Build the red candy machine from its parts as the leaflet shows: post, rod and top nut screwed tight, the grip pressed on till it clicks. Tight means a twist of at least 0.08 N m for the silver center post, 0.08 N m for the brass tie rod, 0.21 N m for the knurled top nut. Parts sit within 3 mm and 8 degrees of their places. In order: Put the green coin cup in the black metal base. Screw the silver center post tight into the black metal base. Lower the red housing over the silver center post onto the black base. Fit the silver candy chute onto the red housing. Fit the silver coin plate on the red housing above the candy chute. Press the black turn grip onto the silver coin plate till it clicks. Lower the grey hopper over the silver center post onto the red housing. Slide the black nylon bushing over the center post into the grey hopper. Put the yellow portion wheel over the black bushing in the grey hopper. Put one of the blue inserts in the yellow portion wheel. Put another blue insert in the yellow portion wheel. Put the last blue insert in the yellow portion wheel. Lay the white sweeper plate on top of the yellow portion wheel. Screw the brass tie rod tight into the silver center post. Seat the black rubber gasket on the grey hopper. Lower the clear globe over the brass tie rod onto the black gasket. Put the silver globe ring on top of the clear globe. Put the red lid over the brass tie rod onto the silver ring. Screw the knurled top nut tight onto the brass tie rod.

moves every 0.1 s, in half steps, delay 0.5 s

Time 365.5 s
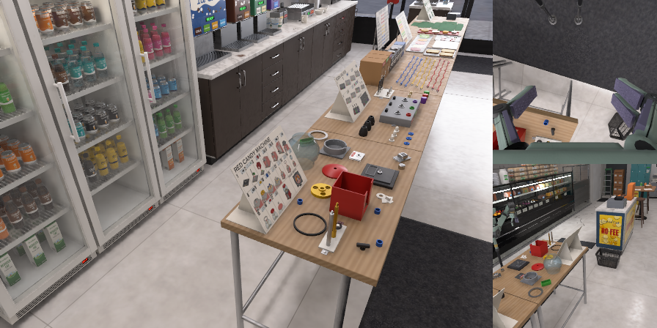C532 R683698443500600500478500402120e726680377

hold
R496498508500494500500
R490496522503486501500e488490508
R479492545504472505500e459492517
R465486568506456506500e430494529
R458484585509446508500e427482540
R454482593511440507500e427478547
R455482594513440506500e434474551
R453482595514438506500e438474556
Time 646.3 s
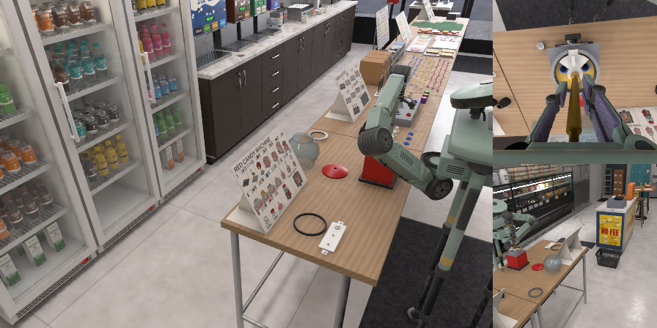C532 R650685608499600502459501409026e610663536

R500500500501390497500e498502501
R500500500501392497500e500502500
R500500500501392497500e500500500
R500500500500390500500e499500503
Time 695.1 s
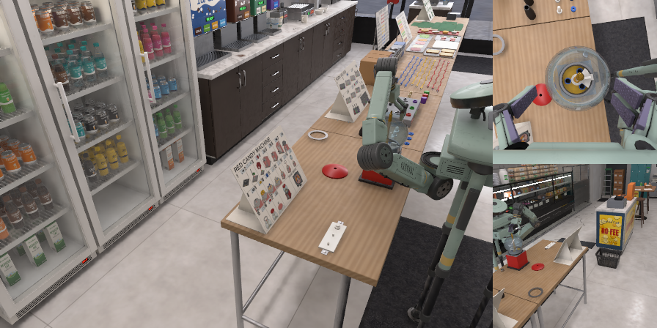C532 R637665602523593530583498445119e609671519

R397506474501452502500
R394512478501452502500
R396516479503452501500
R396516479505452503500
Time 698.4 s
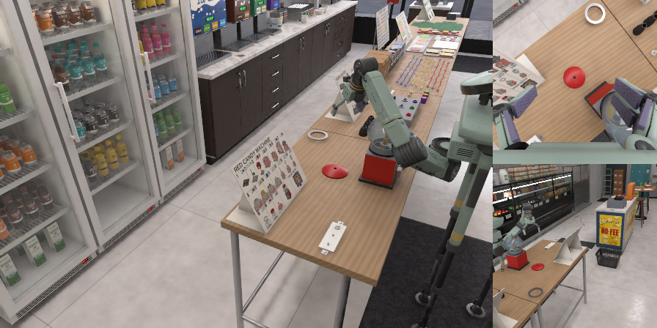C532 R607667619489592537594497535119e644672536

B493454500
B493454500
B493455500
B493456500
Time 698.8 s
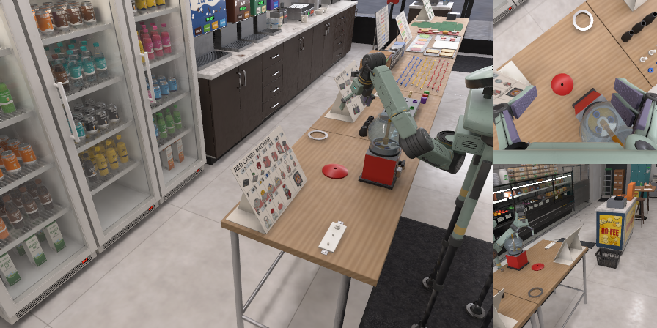C532 R618667632489592537594497535119e657672551

B493457500
B494459500
B494461500
B495463500
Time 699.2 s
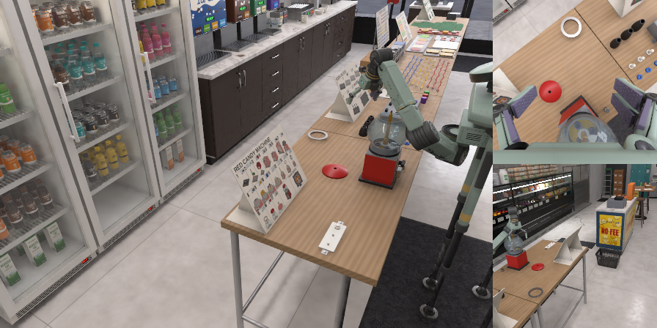C532 R631667649489592537594497535119e669672566

B495465499
B495468499
B495470500
B496474501
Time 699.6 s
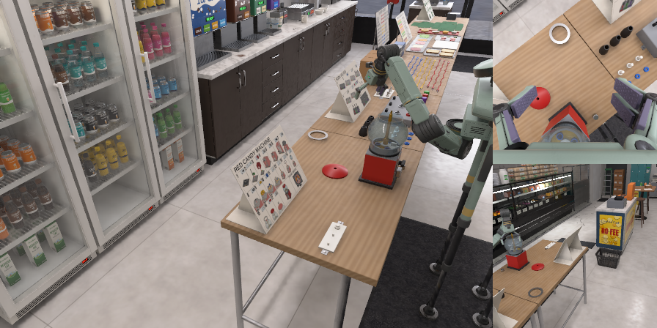C532 R642667663489592537594497535119e680672580

B497477500
B497481500
B497484500
B498488500
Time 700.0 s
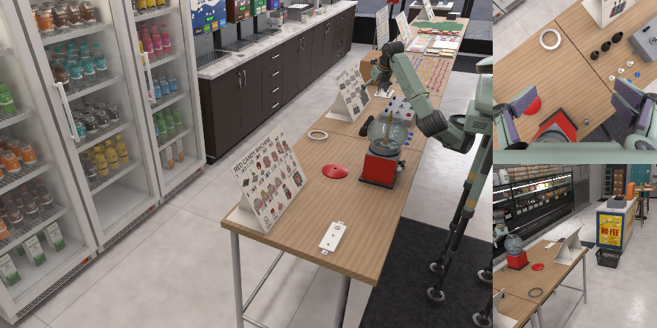C532 R651667673489592537594497535119e688672591

B499491500
B499494500
hold
hold
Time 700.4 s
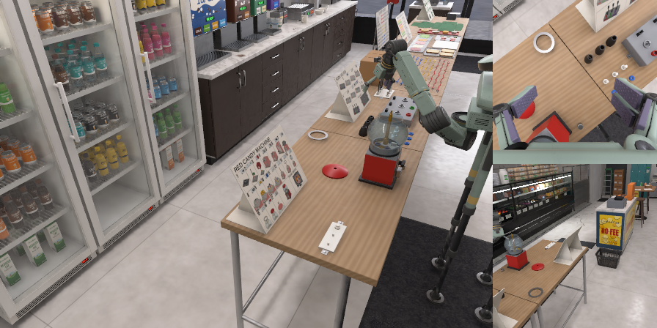C532 R655667679489592537594497535119e694672597

hold
hold
hold
R488500508499494498500
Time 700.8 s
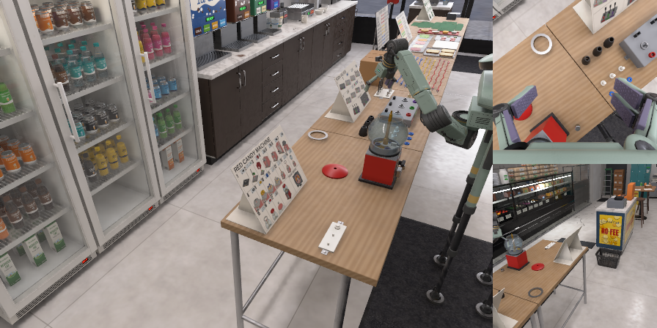C532 R657667681489592537594497535119e696672599

R471500520497486497500
R448500536496476493500
R432500549493466492500
R420502557493460490500
R414502559493456492500e467484605
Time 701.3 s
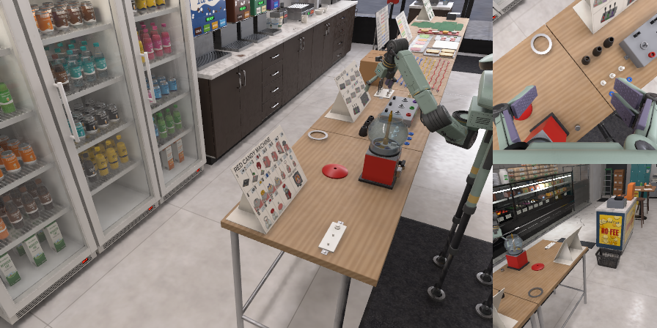C532 R656667681489592537593497536119e695671600

R413510557494454494500e462500609
R419524556492454494500e470508602
R427546547492454496500e475514578
R439566539493454498500
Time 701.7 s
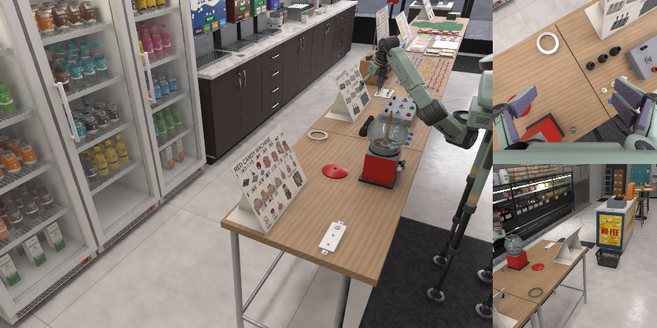C532 R643667691488595530583493556119e692665614

R443582531495454497500
R445590530496454499500
R447592530496456499500
R449592529494454500500
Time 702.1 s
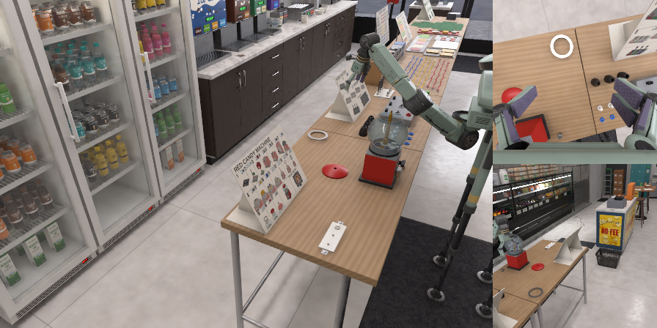C532 R626672702485597520559492580119e685666636

R450590527494454502500
R450592529497456503500
R449594529497456503500
R449594529497456503500
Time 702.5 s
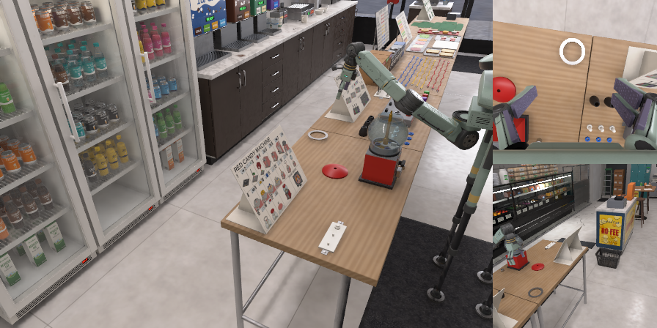C532 R615690708482598511530495595119e680672643

R455596525497458505500
R466596519498464507500
R478594511497474505500
R491584505499486503500
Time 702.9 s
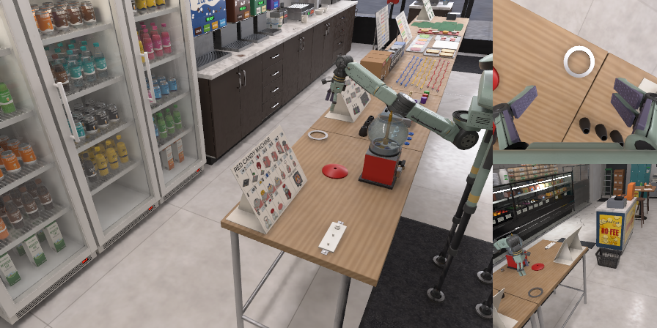C532 R605706713480598503502498600119e677680653

R498560501
R500536500
R500514500
hold
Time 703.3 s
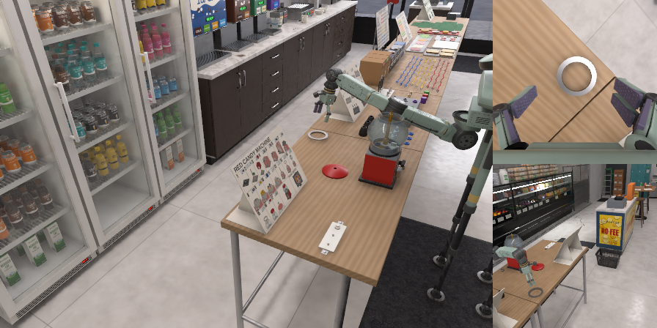C532 R597726718478597494474500597119e674689661

R499500498
hold
hold
hold
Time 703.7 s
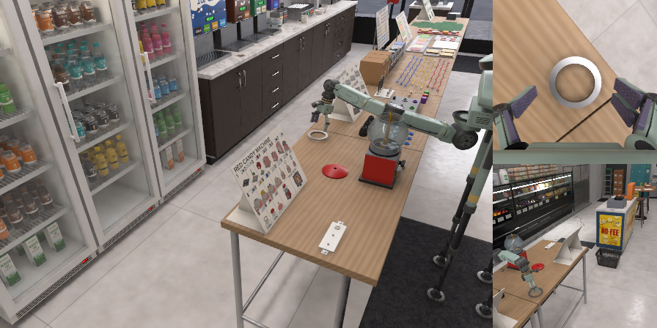C532 R596737718477597493470500595119e672693658

R500508500
R498518501
R498534501
R499546503
R500548500
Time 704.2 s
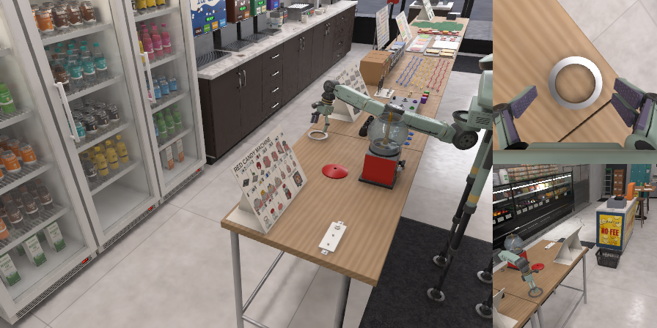C532 R596737718477597493470500595119e672693658

R500538500
R500526500
R500514500
R500506500
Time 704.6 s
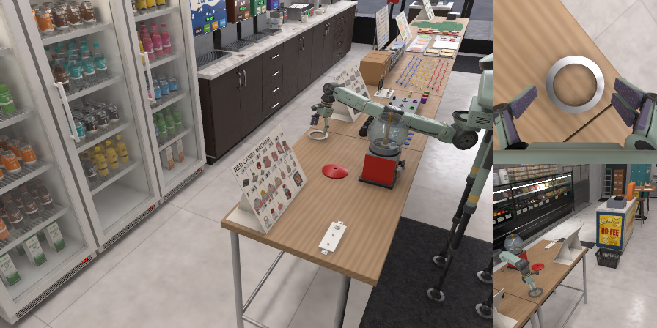C532 R596745718477597493470500595119e671696657

hold
R500500500
R500498500500500500482
hold
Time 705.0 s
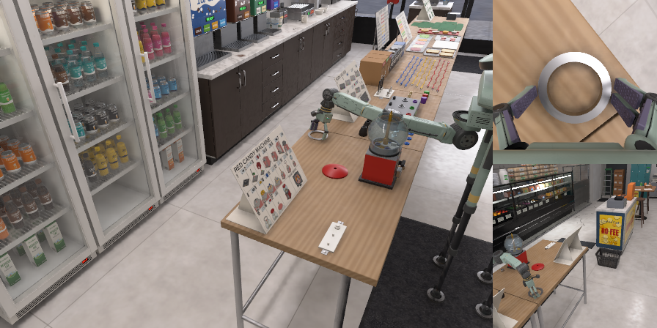C532 R596750718477597493470500595119e670698656

R500500500
hold
hold
hold
hold
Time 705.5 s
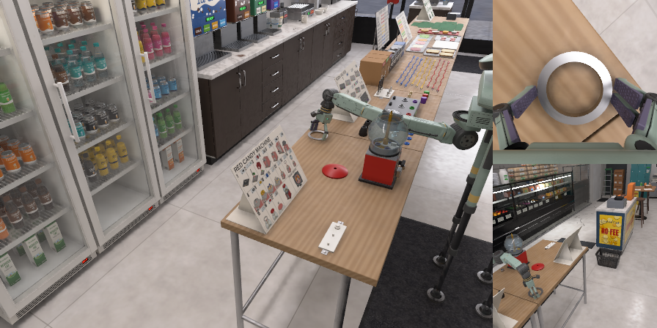C532 R596750718477597493470500595117e670698656

hold
R500492500
R502480499
R510456499
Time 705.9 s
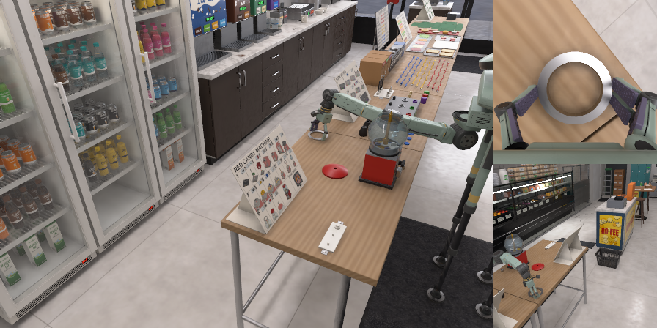C532 R596750718477597493470500595113e670698656

R521434500
R535416497
R545404496
R551398496
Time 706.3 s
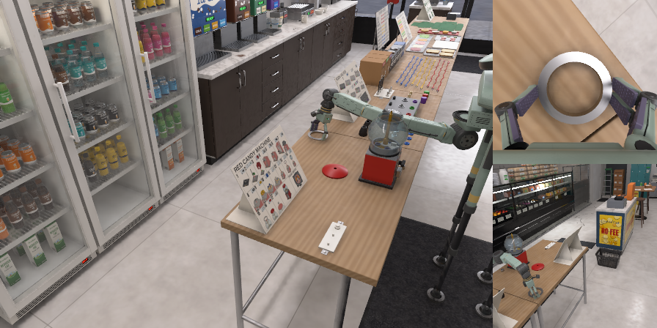C532 R596748718477597493470500595113e671698656

R554398497
R556398499500506500500
R556398497500516500500
R553398495503532501500
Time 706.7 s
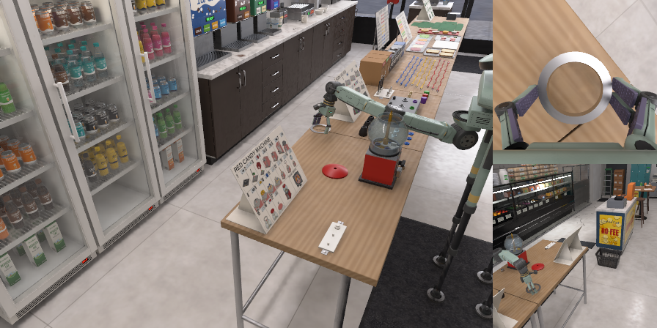C532 R603732718477597493470500596113e673689653

R552400498503548503500
R552400498504560505500e519468460
R552402498502564508500e509488468
R552402498503564510500e509490470
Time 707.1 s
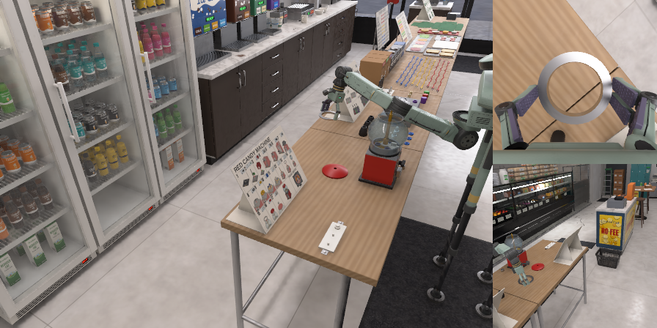C532 R613713717476597494473499596113e677677649

R552400498502566514500e514480472
R552402498501566516500
R555402495500566521500
R561410487500562521500
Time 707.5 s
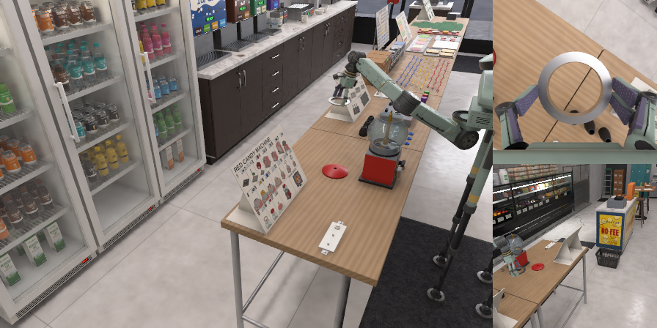C532 R625690717472596507515497599113e681671641

R567420478499560523500
R573428472498560526500
R570440469498554526500
R555456474500542519500
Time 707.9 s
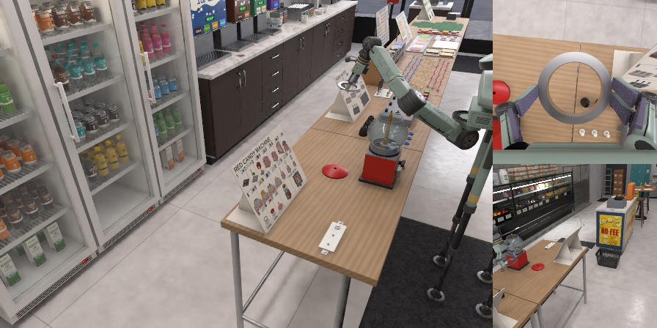C532 R637668716467592523560501580113e685666635

R536472482499526511500
R517488493499512504500
R506496500499504503500
hold
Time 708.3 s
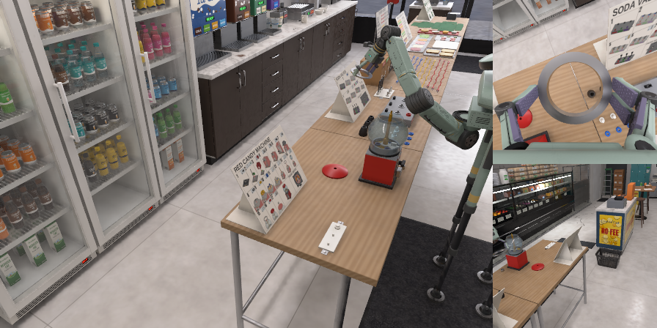C532 R649655712464586536584514552113e689664625

R498500501500500500500
hold
B499502500
B498506500
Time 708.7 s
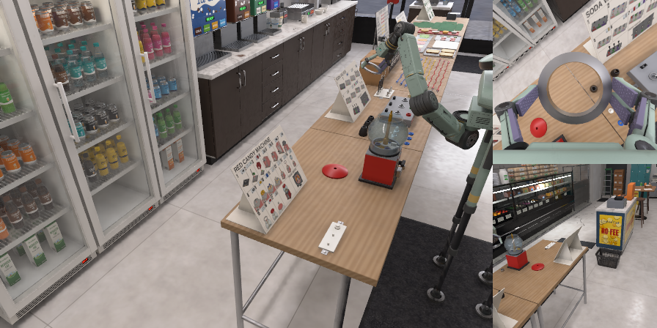C532 R656649709464583541590521537113e690664622

B496511500
B493515500
B491519500
B490523500
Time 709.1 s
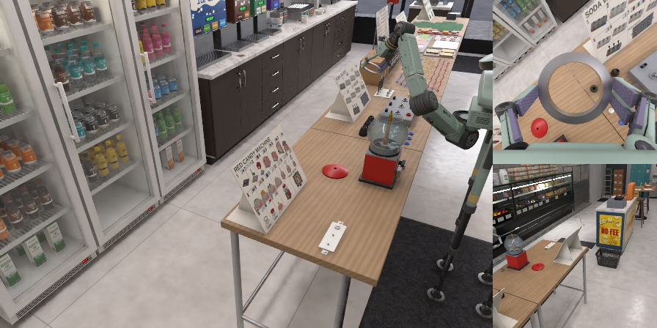C532 R656649709464584541591521537113e690664622

B489527500
B488530500
B486533500
B484537500
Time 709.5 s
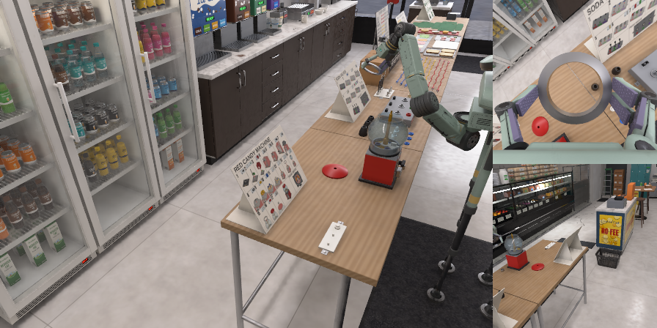C532 R655649702464584541590521537113e689664616

B483539500
B483540500
B482542500
B481544500
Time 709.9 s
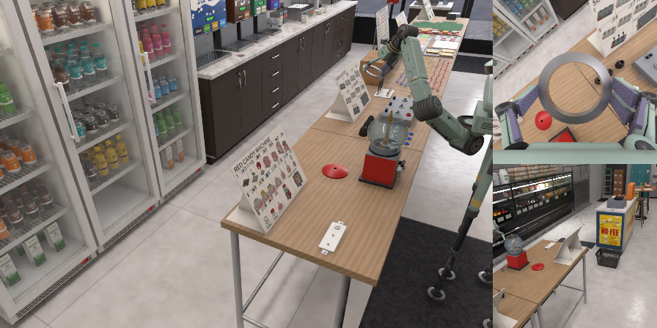C532 R654650689464584541590521537113e687664602

B480546500
B481546501
B481546501
B481544500
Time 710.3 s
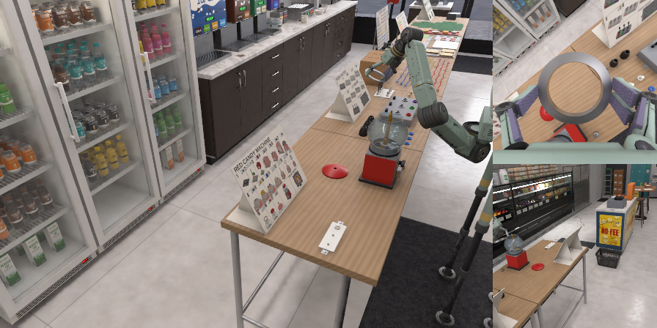C532 R652649673464584541590521537113e685664584

B481543500
B481543500
B482543500
B483540500
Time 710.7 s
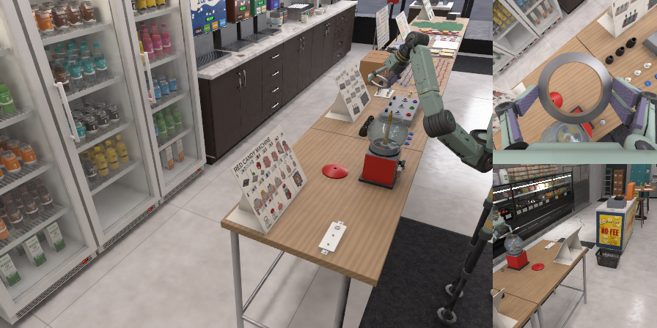C532 R648649649464583541590521537113e682664563

B485536500
B486534500
B487531500
B488528500
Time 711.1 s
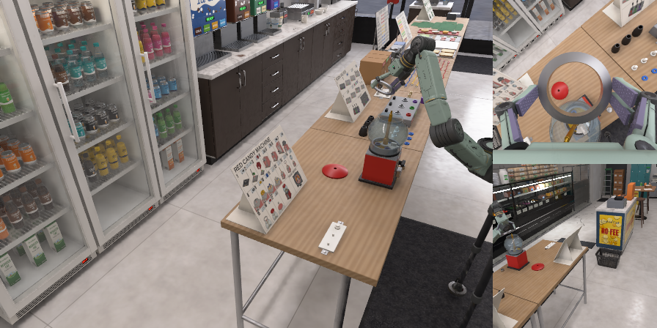C532 R647649632464584541590521537113e680664543

B489524500
B492519500
B493516500
B495512500
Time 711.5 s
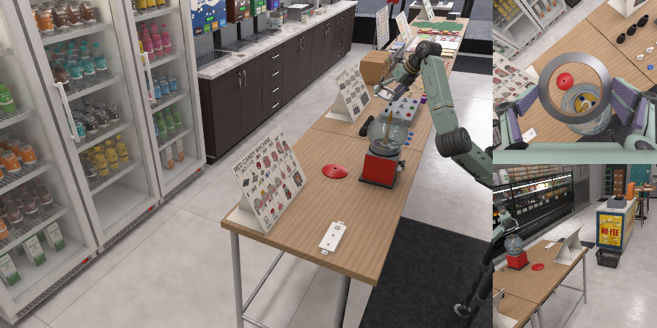C532 R644649616464583541590521537113e678664528

B497508500
hold
hold
hold
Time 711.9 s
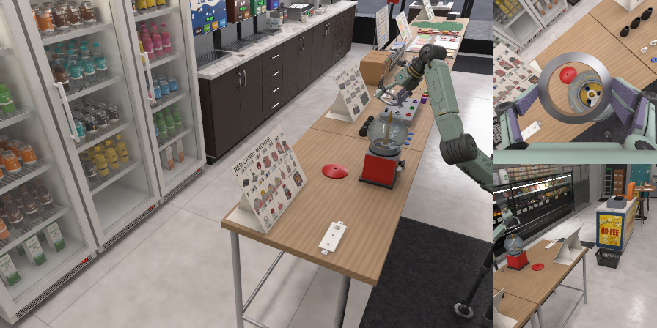C532 R643649605464583541590521537113e677664518

hold
hold
hold
hold
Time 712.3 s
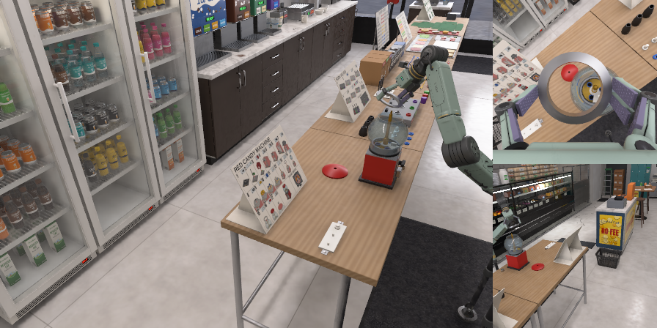C532 R643649602464583541590521537113e676664516

R513506494497506497500
R529514484492514494500
R551526471486526488500
R570536463480536483500
R567540468482538483500
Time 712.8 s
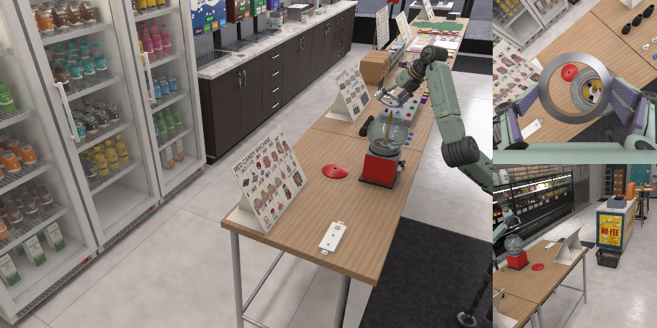C532 R643649603464584541590521537113e677664516

R553536481484536484500
R516526512489524487500
R481516540493512492500
R461514555494504496500
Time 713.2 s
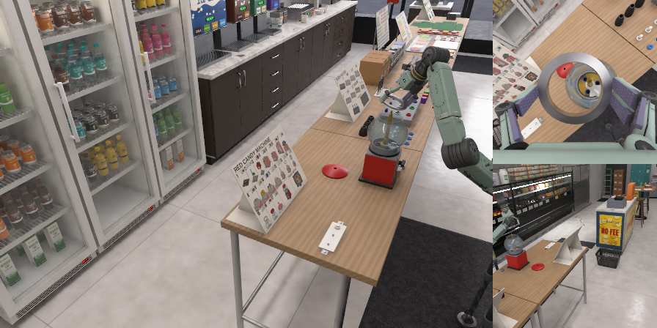C532 R651653598474588539596518524113e675667513

R458516553494502496500
R469526540491500492500
R480534523486500490500e497496530
R490530509489500491500e500496513
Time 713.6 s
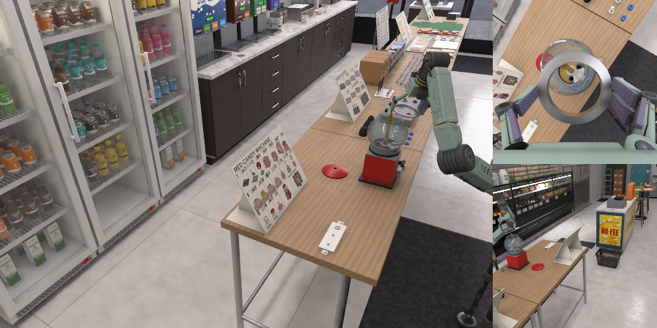C532 R658660597491593535600509501113e672669518

R496520501492498494500e501498504
R500510500
hold
hold
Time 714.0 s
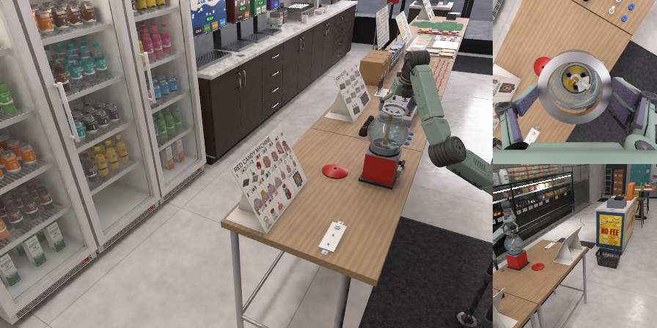C532 R650666607498596527600503499113e670669527

R500500500
hold
hold
hold
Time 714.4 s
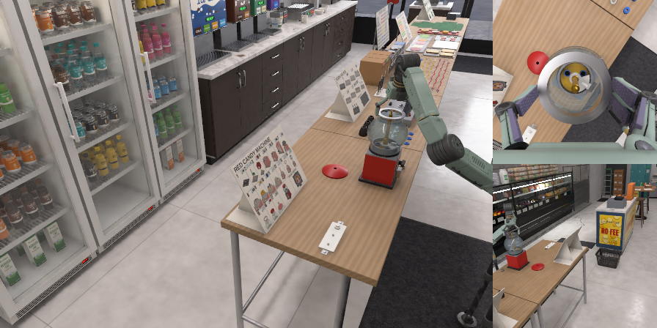C532 R650668608500597524600500500113e670668528

R500502500
R500506500
R501510502502500499500
R501512502
R500508500
R500506500
hold
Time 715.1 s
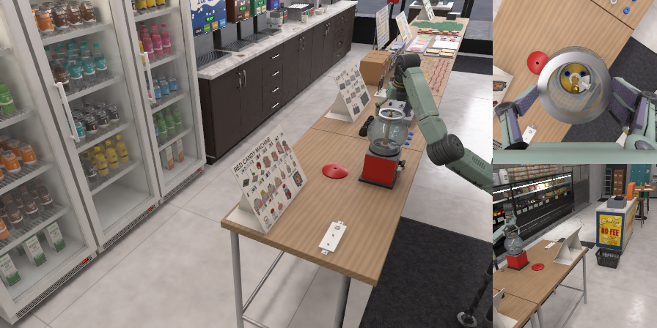C532 R650669608500597524600500500113e670669528

hold
hold
hold
R500502500
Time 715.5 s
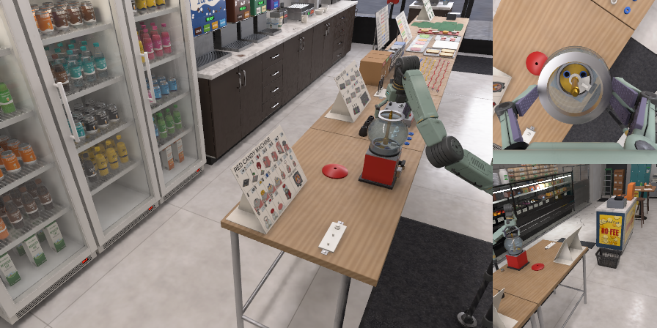C532 R650671608500597525600500500113e669670527

R500504500
R499504498
hold
R500500500
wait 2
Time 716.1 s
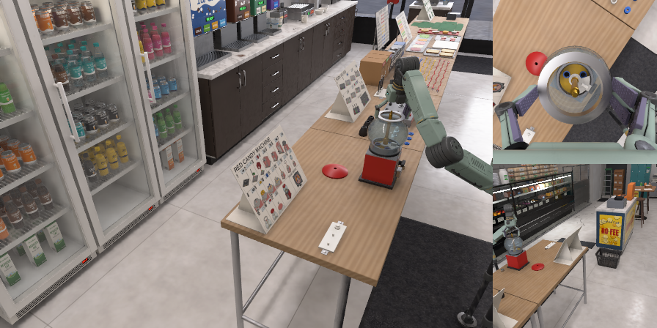C532 R650672608500597525600500500113e669670526

hold
hold
R501500502
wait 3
R500502500500500500510
hold
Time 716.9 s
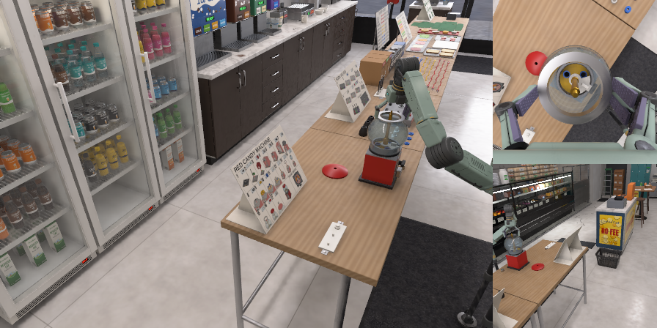C532 R650672608500597525600500500113e669671526

hold
hold
hold
hold
R500490500
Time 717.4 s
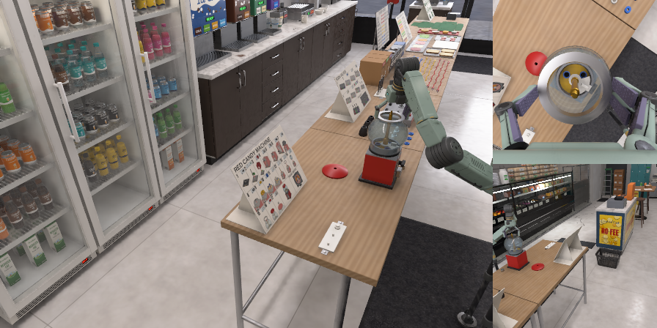C532 R650672608500597525600500500117e669671526

R500476500
R497454505505502503500
R492440515510502505460
R482442535519504506460
R468458557525506507460
R446478566532508507460
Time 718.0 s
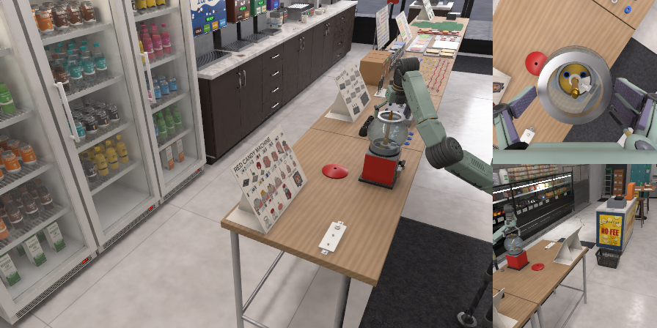C532 R650670608500597525600500500120e670669527

R428494563533510506460
R410500540534510508465
R401500517534508508500
R398502503533508506500
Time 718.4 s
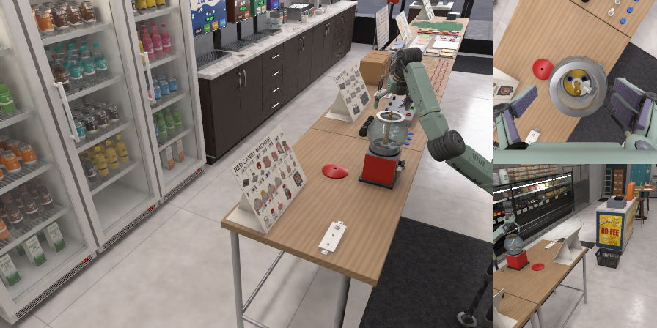C532 R647660613498594534600503498112e672665533

R397512500532508507500
R420536501529508505500
R446562501527508506500
R470586497527510504500
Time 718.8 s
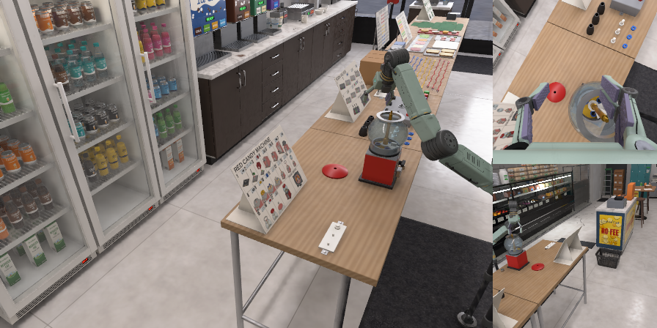C532 R631658623497584554599509492077e668671537

R488600495524510503500
R498606494520508502500
R500608494515506500500
R499608492506506498500
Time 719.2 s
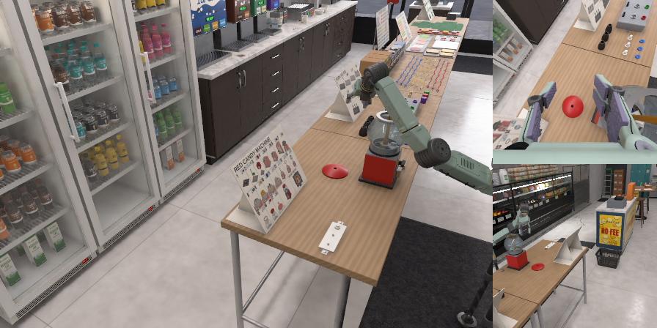C532 R613662623498570571598514488065e662683533

R499612492499506496500
R500610494494504494500
R498610492491504492500
R498608492491504492500
